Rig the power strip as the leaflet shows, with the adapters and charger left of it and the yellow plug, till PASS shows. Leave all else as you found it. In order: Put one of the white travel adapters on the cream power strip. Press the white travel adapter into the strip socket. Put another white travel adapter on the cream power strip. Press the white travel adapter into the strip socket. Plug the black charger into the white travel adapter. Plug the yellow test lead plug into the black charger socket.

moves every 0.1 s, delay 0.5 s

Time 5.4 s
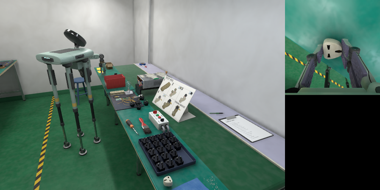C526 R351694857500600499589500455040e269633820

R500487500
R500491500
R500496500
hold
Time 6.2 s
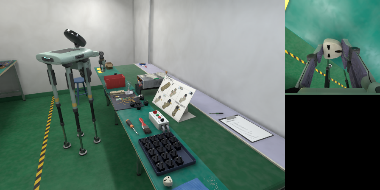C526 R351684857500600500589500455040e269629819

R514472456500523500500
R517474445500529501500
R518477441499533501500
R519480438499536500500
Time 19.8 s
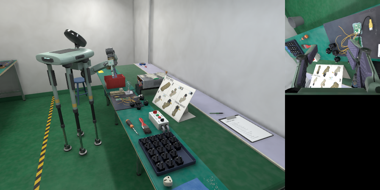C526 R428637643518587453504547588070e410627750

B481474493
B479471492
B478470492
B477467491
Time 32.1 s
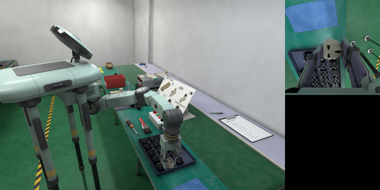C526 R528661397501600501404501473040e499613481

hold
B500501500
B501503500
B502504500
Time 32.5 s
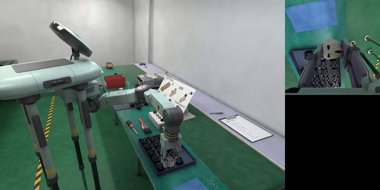C526 R528661397501600501404501473040e499613481

B503506500
B503508500
B503510500
B504511500
B505513500
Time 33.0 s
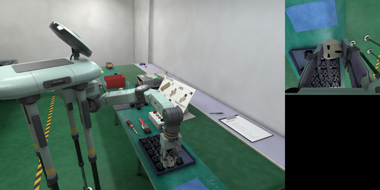C526 R528661398501600501404501473040e499613482

R501500500 B506515500
B506516500
B506518500
B507519500
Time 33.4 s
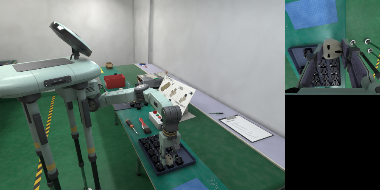C526 R527661401501600501404501473040e497613486

B508521500
B509523500
B509524500
B509525500
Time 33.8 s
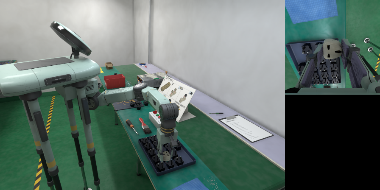C526 R525661408501600501404501473040e494613493

B510527500
B510529500
B511530500
B512531500
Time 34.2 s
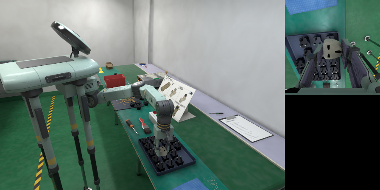C526 R521661417501600501404501473040e491613502

B512532500
B512534500
B513535500
B514536500
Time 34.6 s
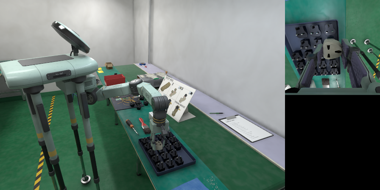C526 R516661428501600501404501473040e486613514

B514537500
B514538500
B514539500
B515540500
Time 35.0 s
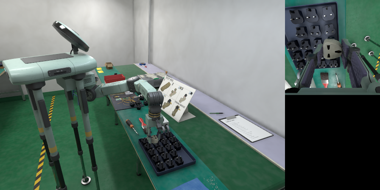C526 R511661442501600501404501473040e481613528

B515541500
B516542500
B516542500
B516543500
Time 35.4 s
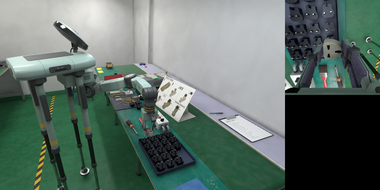C526 R505661458501600501404501473040e474613544

B516544500
B517546500
B517545500
B517545500
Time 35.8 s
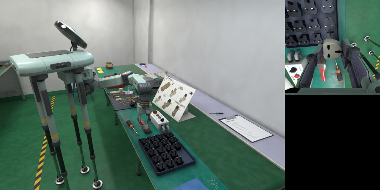C526 R497661478501600501404501473040e468613562

B517546500
B517546500
B517546500
B518548500
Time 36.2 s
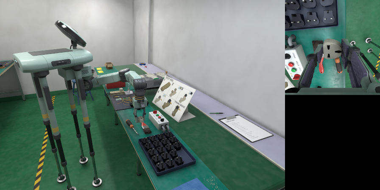C526 R491661495501600501404501473040e460613581

B518549500
B518549500
B517547500
B517547500
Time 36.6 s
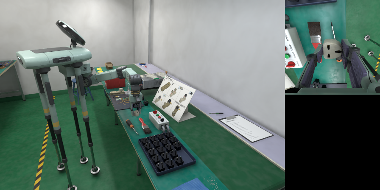C526 R483661514501600501404501473040e453613601

B518547500
B518547500
B517547500
B517547500
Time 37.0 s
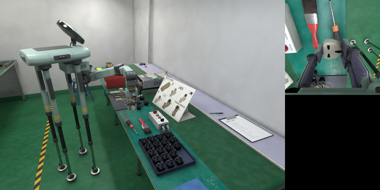C526 R475661535501600501404501473040e445613622

B518547500
B518547500
B517547500
B517547499
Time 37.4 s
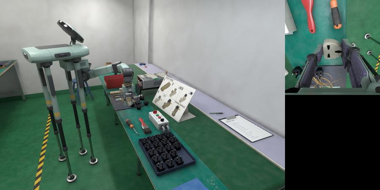C526 R468661555501600501404501473040e437613642

B517545500
B517544500
B516543500
B516543500
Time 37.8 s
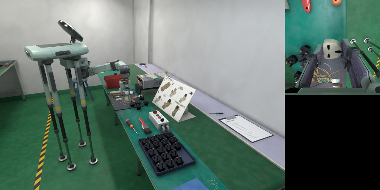C526 R460661575501600501404501473040e429613662

B516544500
B516543500
B515542500
B515540500
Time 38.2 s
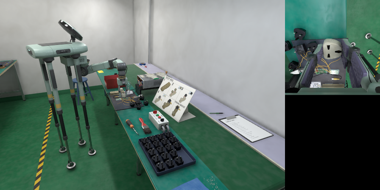C526 R452661595501600501404501473040e422613681

B515539500
B514538500
B513537500
B513536500
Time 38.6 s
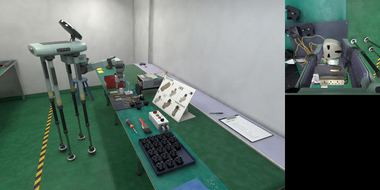C526 R445661613501600501404501473040e415613699

B513535500
B513534500
B512533500
B512531500
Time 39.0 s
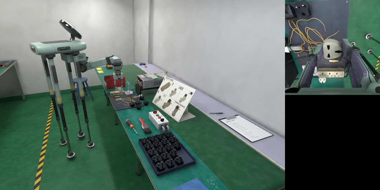C526 R439661629501600501404501473040e409613715

B511529500
B510528500
B510527500
B510525500
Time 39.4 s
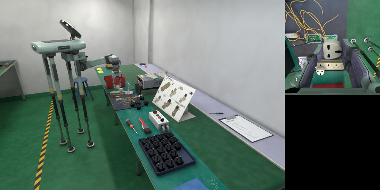C526 R433661644501600501404501473040e403613730

B509524500
B508523500
B508521500
B507519500
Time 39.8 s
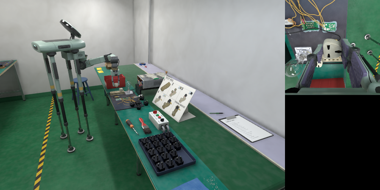C526 R428661656501600501404501473040e398613742

B506518500
B506516500
B506514500
B505513500
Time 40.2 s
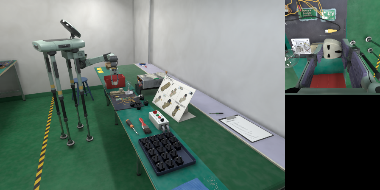C526 R424661668501600501404501473040e395613752

B504512500
B503510500
B503508500
B503506500
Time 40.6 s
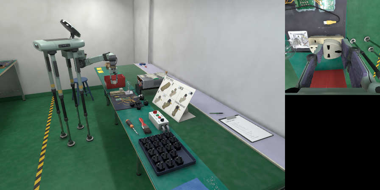C526 R422661674501600501404501473040e392613759

B502504500
B501503500
hold
hold
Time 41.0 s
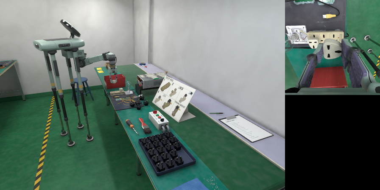C526 R420661679501600501404501473040e390613763

hold
R499504501500508500500
R498508503500517500500
R498511504500527501500
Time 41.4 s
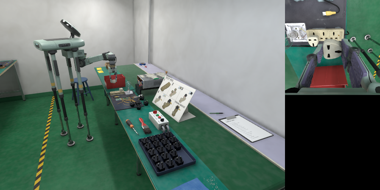C526 R419661680501600501404501473040e390613764

R498512505500535501500
R498512505500539501500
R498512505500541501500
R498512504500543501500
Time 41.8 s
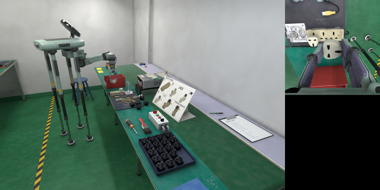C526 R419662681501600501402501481040e390614765

R498513504500543501500
R498513503500541501500
R499514503499541500500
R499516502499535500500
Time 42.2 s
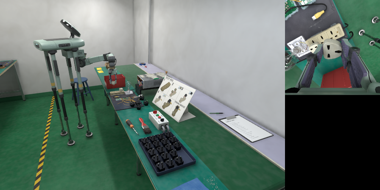C526 R418667683500600501405500531040e392618768

R499517502500527500500
R499517501500515501500
R500516500
R501510500500501500500
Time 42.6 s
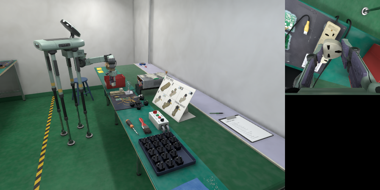C526 R417673684499600501441499581040e393622771

hold
hold
hold
R499504500
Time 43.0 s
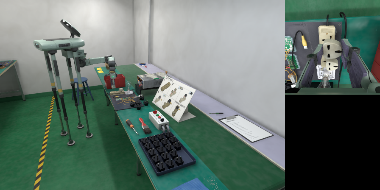C526 R417680685499600500470499595040e394626772

R499508500500499499500
hold
R500502500
hold
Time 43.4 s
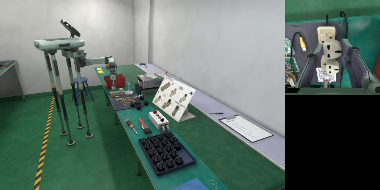C526 R417682685499600501471499596040e394626772

hold
R500504500
R499508500
hold
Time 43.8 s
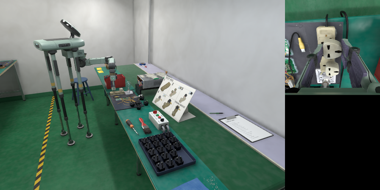C526 R417684685500600501470500595040e394627772

R500502500501500500500
hold
hold
R500505500
R500510501
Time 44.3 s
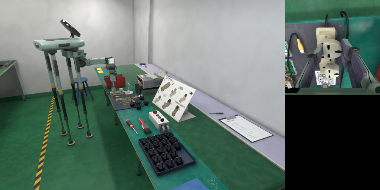C526 R417686685500600500470500595040e394628772

R500514501
R500518501500500501500
R500519500
R500521500
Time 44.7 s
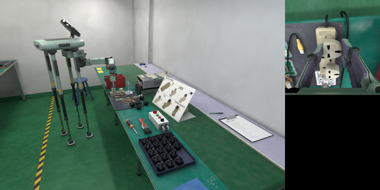C526 R417687685500600501470499595040e394628771

R500521500
hold
hold
hold
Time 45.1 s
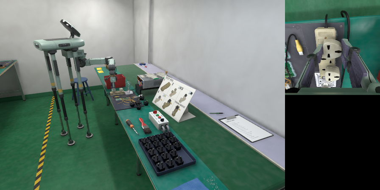C526 R417689685500600500470500596040e395630772

R500511500
R500506500
R500501500
R500497500
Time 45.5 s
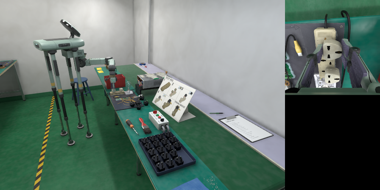C526 R417690685500600501470499595040e395630772

hold
R500496500
hold
hold
R500497500500500500516
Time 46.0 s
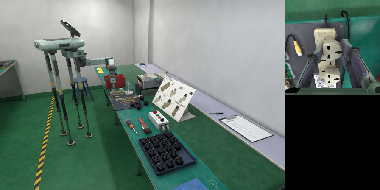C526 R417690685500600501470499595040e395630772

hold
hold
hold
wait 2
R500500500
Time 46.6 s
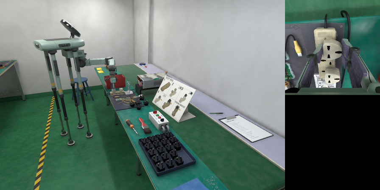C526 R417689685500600501470499595045e394629772

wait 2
R500493500
R501485499
R502482497499500500500
R502486495
R501492496
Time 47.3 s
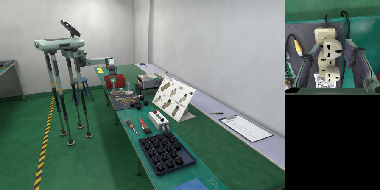C526 R417689685500600501470499595056e394630772

hold
hold
hold
R500500500500500500460
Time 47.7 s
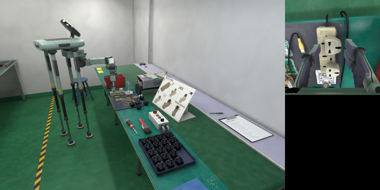C526 R417683684500600500470499595056e394627771

hold
hold
hold
hold
hold
